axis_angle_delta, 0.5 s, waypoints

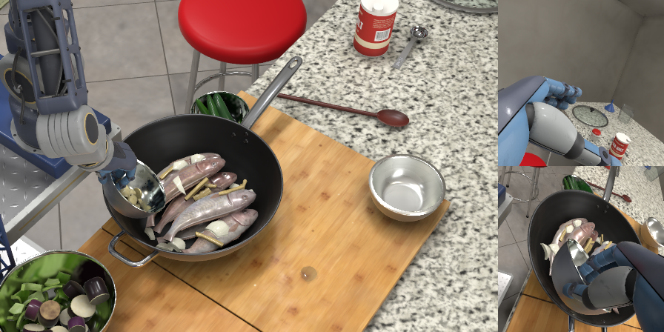R 105 -369 192, -13 22 -97, 92 -33 -20, 0, tips 15 36 104, 18 47 105, 6 43 105, -10 43 101. L 606 65 487, 4 -95 -32, -98 2 -19, 81, tips 13 10 103, 18 -89 104, 3 -89 105, -11 -90 102. Camera -509 -1034 1307, 54 34 -77, 57 -82 5

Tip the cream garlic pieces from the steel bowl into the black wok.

right position: 2.6 -1.9 2.3; rotation: 0.60 0.80 -0.02 21.7; gripper: 0.0; thumb: -0.3 2.8 -1.7; index: -0.2 -1.9 -1.0; middle: -0.1 -1.1 -0.7; ring: 0.0 -0.3 -0.1
left position: 0.0 0.0 0.0
